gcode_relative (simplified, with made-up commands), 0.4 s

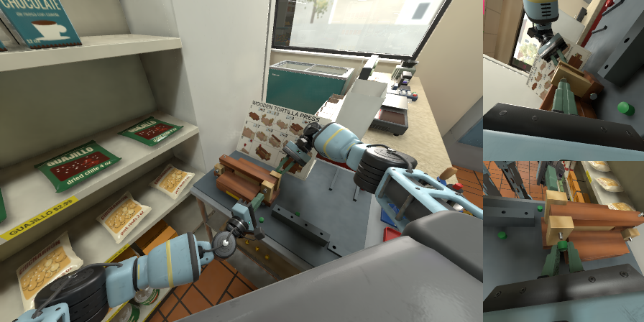R 552 -322 935, -20 74 -64, 72 55 42, 17. L 450 -190 933, 61 -79 0, -20 -15 -97, 0. Base. Head -17 41. Camera 130 -24 1422, 72 -21 -66, -28 -96 0

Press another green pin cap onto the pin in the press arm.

T1 G91 G1 X-0.5 Y0.5 Z-0.7 A0.0 B0.0 C0.0 S0.0
T2 G91 G1 X1.5 Y-2.1 Z0.1
